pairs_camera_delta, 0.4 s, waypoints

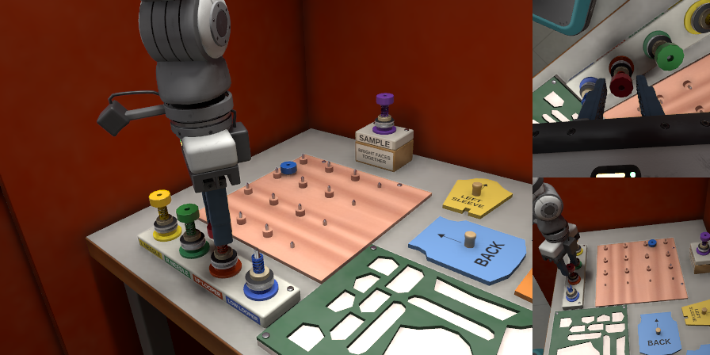R -55 54 556, 10 89 45, -27 -41 87, 36. Base. Camera 368, -9 -89 -45

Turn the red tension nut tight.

position x=+0 y=+1 z=+1 rotation rx=-4.6 ry=-45.7 rz=-23.0 | base forward=+0 left=+0 turn_left=+0.0
